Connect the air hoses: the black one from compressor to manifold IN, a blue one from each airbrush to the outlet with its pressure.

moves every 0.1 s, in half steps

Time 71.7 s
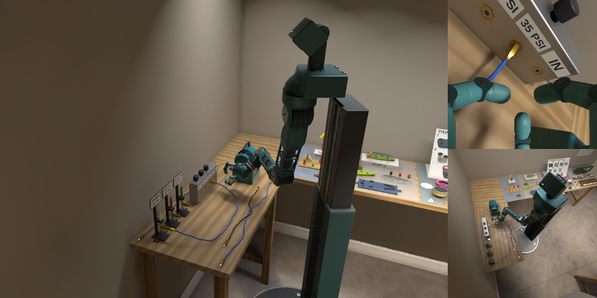C525 R513751690432558544530466589030t500477637i520511636m480512636e572707617

R601500511469544477500
R598500508469548477500
R592500508472554480500
R585500507477558483500
R584504511482560485500
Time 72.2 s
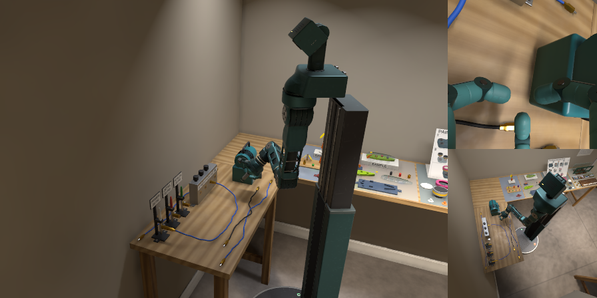C525 R539751692468580551565479573030t500477637i520511636m480512636e575708611

R585510519486560490500
R585518536490558495500
R583526550496554499500
R580534559500550500500
R574538561503546497500
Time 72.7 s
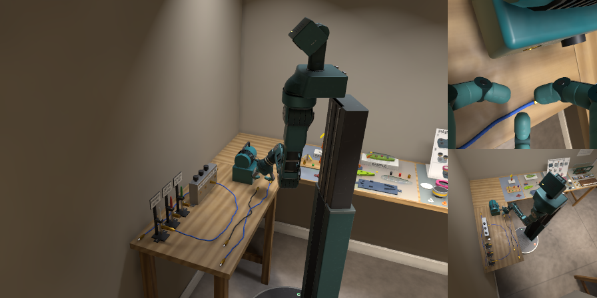C525 R562758704497584555592481534030t500477637i520511636m480512636e578708612

R569540559505544490500
R560538551506540485500
R542528536504532486500
R524518521503520490500
R510508511502510495500
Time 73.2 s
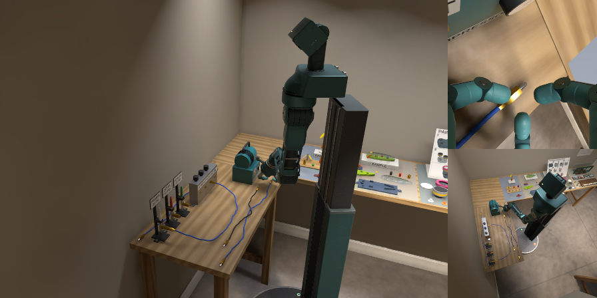C525 R575766715521581554596471505030t500477637i520511636m480512636e578707618

hold
R500500500
hold
R499502498
R499510498501500497500
R501520497
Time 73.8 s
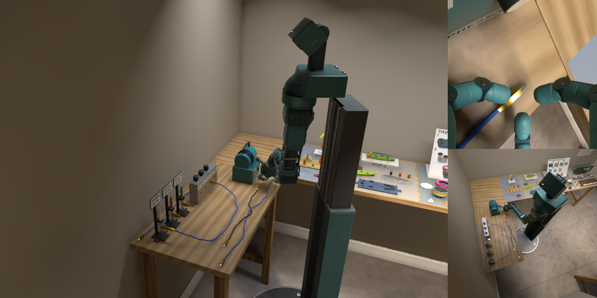C525 R575767715523580555595470504030t500477637i520511636m480512636e578707618

R501524497502498499500
R499520498502498499500
R499516498
R500510500
hold
